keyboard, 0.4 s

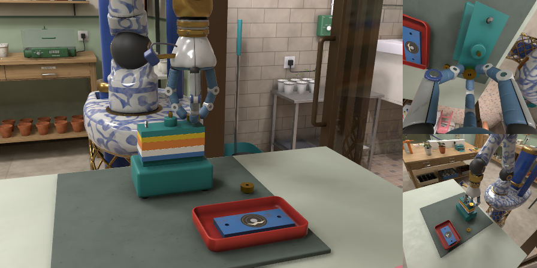R -15 206 781, 0 100 0, -10 0 100, 25, tips 0 -21 147, 18 10 147, -18 11 147. Base. Camera 365, 0 30 95, 100 -1 0

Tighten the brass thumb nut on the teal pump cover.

> e9 x19 thumb 0 8 -5 index -10 -7 -6 middle 11 -5 -6
